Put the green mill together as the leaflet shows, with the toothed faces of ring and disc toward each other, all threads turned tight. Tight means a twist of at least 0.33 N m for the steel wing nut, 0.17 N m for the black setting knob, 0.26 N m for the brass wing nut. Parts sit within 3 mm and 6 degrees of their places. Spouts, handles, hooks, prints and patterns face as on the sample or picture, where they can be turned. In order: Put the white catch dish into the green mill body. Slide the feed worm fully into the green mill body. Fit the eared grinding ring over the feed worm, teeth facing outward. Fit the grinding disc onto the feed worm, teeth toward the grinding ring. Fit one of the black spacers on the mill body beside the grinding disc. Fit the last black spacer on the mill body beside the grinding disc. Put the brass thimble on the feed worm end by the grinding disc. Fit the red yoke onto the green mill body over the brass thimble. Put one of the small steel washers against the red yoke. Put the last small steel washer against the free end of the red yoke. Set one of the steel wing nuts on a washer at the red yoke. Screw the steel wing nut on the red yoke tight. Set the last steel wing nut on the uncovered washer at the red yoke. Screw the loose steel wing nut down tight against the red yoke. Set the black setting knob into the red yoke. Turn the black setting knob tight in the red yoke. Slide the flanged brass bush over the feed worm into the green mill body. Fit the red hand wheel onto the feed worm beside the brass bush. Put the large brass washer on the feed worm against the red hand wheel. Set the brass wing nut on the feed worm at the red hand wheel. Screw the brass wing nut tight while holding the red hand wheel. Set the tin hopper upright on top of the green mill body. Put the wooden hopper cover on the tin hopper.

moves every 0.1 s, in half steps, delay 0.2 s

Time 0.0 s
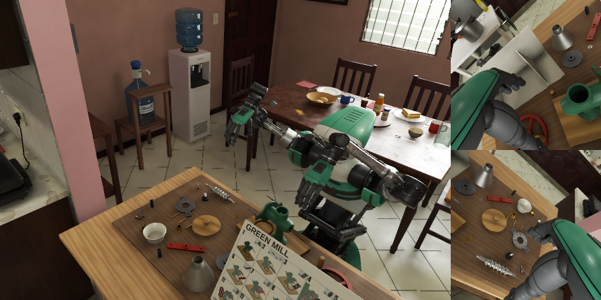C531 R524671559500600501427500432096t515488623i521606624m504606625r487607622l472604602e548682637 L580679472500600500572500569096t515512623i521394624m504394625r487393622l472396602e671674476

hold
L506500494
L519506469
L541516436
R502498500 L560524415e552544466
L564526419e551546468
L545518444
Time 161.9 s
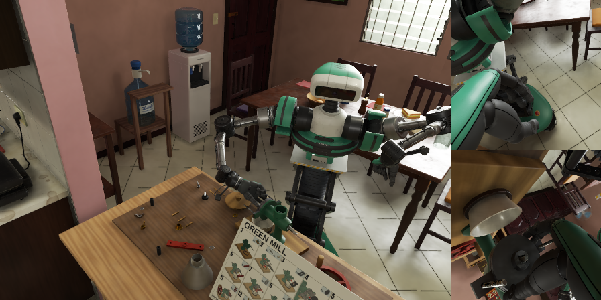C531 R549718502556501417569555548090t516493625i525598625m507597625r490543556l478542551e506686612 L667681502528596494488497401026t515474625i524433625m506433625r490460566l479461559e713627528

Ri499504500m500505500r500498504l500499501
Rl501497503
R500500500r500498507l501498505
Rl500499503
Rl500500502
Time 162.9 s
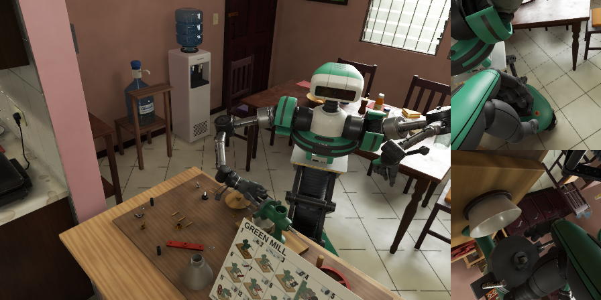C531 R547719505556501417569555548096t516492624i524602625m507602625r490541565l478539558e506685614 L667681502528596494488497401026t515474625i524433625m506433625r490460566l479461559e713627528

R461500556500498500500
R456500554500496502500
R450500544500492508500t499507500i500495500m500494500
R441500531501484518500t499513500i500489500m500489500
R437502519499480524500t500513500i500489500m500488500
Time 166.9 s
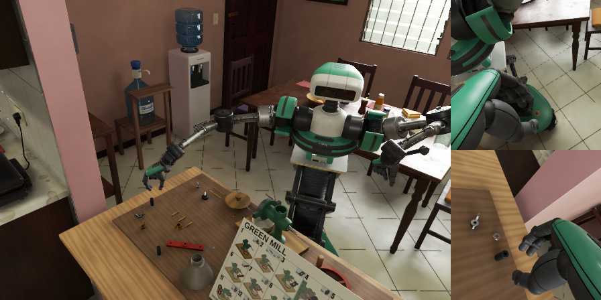C531 R428729539501600500400501503031t515524625i523570625m506570626r490540566l478539560e504674607 L667681502528596494488497401026t515474625i524433625m506433625r490460566l479461559e713627528

hold
R494514492
R487530485500500502500
R483548481
R483556481
R489552486
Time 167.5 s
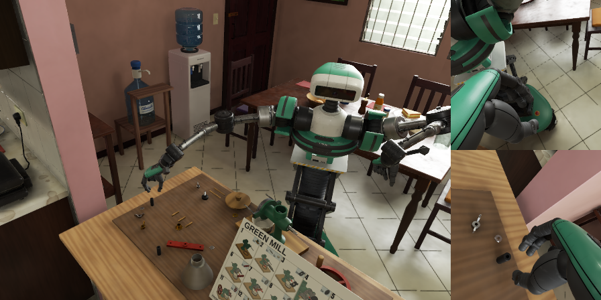C531 R426733537500600500400500503031t515524625i523570625m506570626r490540566l478539560e506677602 L667681502528596494488497401026t515474625i524433625m506433625r490460566l479461559e713627528

R496540494
R500520500
hold
R500498502
hold
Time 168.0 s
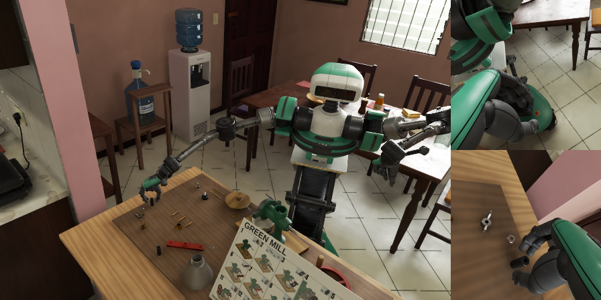C531 R424743535500600500400500503031t515524625i523570625m506570626r490540566l478539560e507680596 L667681502528596494488497401026t515474625i524433625m506433625r490460566l479461559e713627528

Rt500504500i500497500m500497500
Rt500506500i500495500m500494500
Rt500506500
Rt500505500i500495500m500494500
Rt500505500i500495500m500494500
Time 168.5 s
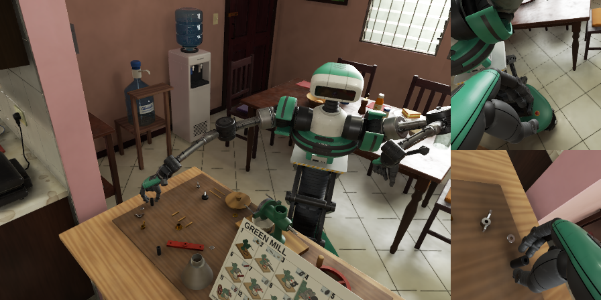C531 R424743535500600500400500503021t515530625i523565625m506565626r490540566l478539560e507680597 L667681502528596494488497401026t515474625i524433625m506433625r490460566l479461559e713627528

Rt499505500i500495500m500494500
Rt499505500i500495500m500494500
Rt500505500i500495500m500494500
Rt500500499i500495500m500499499
Rt500500499
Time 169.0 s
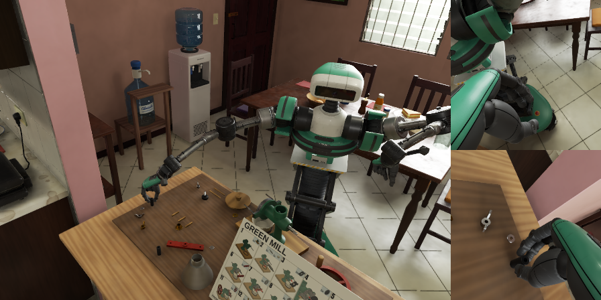C531 R424743535500600500400500503009t515535625i524559626m506558626r490540566l478539560e507680597 L667681502528596494488497401026t515474625i524433625m506433625r490460566l479461559e713627528

Rt500508498i500498499m500496498r500500499
Rt501515496i499497498m500493498r500500497l501500497
hold
Rt501512496i499495498r500500497
Rt501511497m500493497r500500497l501501497
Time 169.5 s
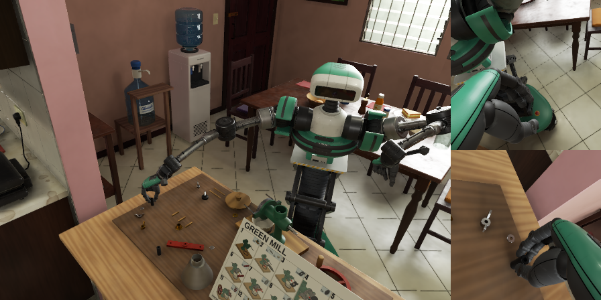C531 R424743535500600500400500503007t515536624i524558625m506558626r490540564l479539557e507680597 L667681502528596494488497401026t515474625i524433625m506433625r490460566l479461559e713627528

hold
Rr500500497
R500498500r500500497l500500498
R500492500
R500482500r500501497l500500498
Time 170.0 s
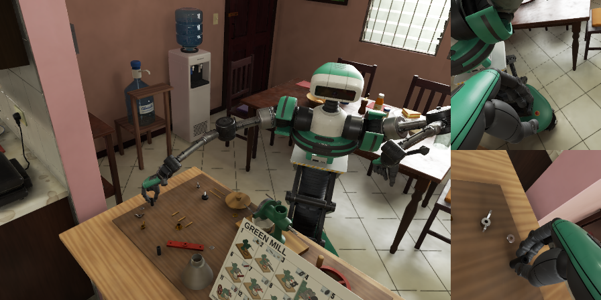C531 R424742535500600500400500503007t515536625i524558625m507558626r490540559l479540554e507680597 L667681502528596494488497401026t515474625i524433625m506433625r490460566l479461559e713627528

R500478500
R500476500
R502472500r500501499l500501499
R500466500
R500462500
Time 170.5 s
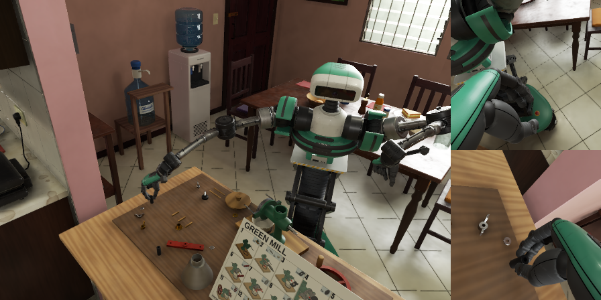C531 R424737535500600500400500503007t515536625i524558625m507558626r490541557l479540552e507678598 L667681502528596494488497401026t515474625i524433625m506433625r490460566l479461559e713627528

R500462500m499493497r499501499l500501499e496480502
R500474500
hold
hold
R500500500
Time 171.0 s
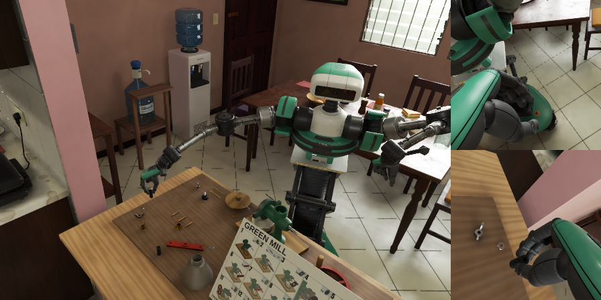C531 R424730535500600500400500503006t515536625i524558625m506557626r490542556l478542551e506675599 L667681502528596494488497401026t515474625i524433625m506433625r490460566l479461559e713627528

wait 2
R516496497498506492500
R534494492495510484500
R549490488491514476500
R559490487489518471500
R564490489488518467500
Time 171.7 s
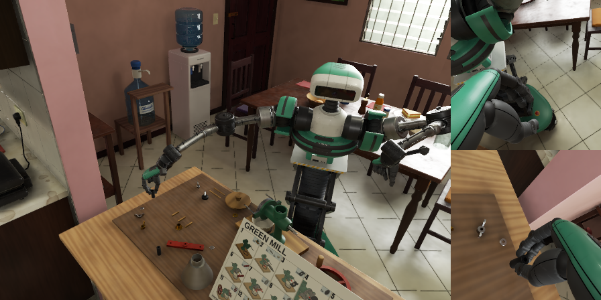C531 R430729533509600496401509509006t515536625i524558625m506557626r490542556l478542551e506674599 L667681502528596494488497401026t515474625i524433625m506433625r490460566l479461559e713627528

R564490489488518467500t501513496i498494498m500492497r500501500
R564490489490518466500t501515495i498493498m500492496
R565492487490520466500
R565492487489520469500
R566492489489518469500i499493497m499492496
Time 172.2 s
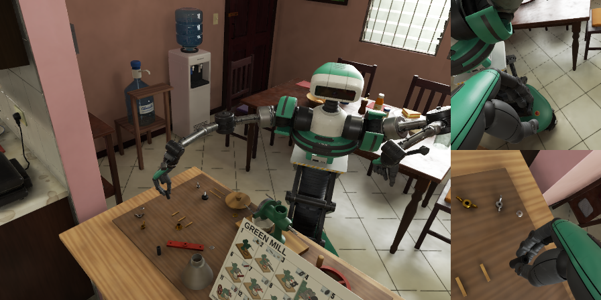C531 R446727530533593484409536522006t516536625i524558625m507557626r490543556l478542551e505674601 L667681502528596494488497401026t515474625i524433625m506433625r490460566l479461559e713627528

R566492491488518467500
R566492489488518467500
R565492487488520467500
R565492487488518467500e497496522
R566494489488518467500
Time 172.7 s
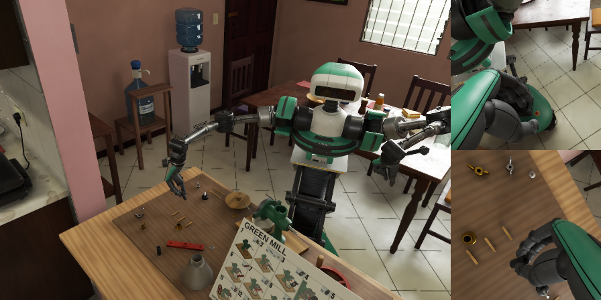C531 R466724526555576466430564531006t516536625i524557625m506557626r490543556l478542551e505675607 L667681502528596494488497401026t515474625i524433625m506433625r490460566l479461559e713627528

R566494489488520467500
R568494489488520467500
R568494489488518467500
R568494489488518467500
R568494489489518469500
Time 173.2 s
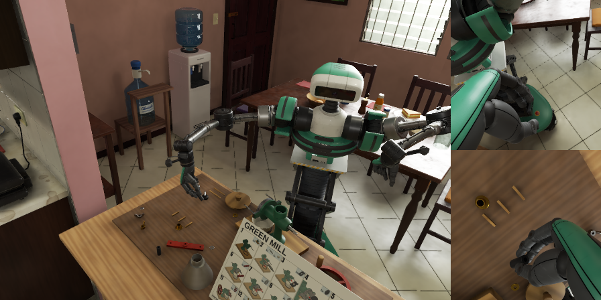C531 R482722523566556451454583533006t516536625i524557625m506557626r490543556l478542551e504675614 L667681502528596494488497401026t515474625i524433625m506433625r490460566l479461559e713627528

R567494487489520469500
R567494487486520467500
R570494489486520467500
R570496489488518467500
R569496487488518467500
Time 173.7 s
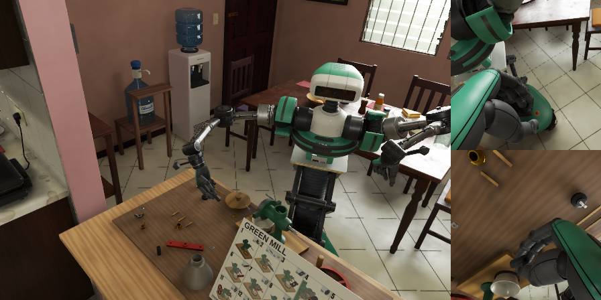C531 R499720519569530434486595529006t516536625i524557625m506557626r490543556l478542551e504674623 L667681502528596494488497401026t515474625i524433625m506433625r490460566l479461559e713627528

R567496487489518469500
R560496489491516472500
R546496492493514478500
R526498497495508488500
Rt499511496i499496499m500495498
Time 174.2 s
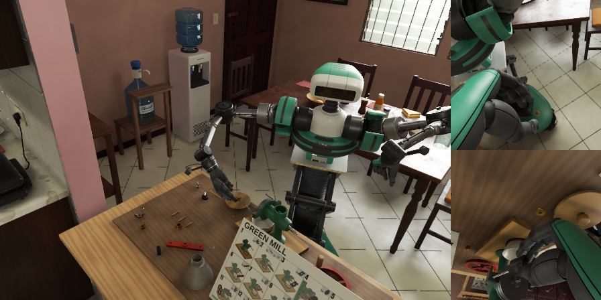C531 R517718515562505422517597519006t516536625i524557625m506557626r490543556l478542551e505672629 L667681502528596494488497401026t515474625i524433625m506433625r490460566l479461559e713627528

hold
hold
Ri499495498m500494497
R502500498
R506502494
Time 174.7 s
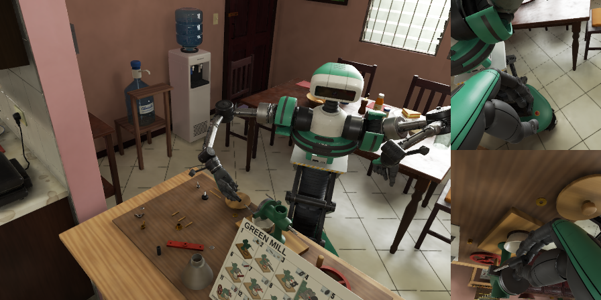C531 R518718515561503421519596518006t515536624i524558625m506558626r490543556l478542551e505672630 L667681502528596494488497401026t515474625i524433625m506433625r490460566l479461559e713627528

R510502490
R511502487500502502500
R513502487
R510502492500502502500
hold
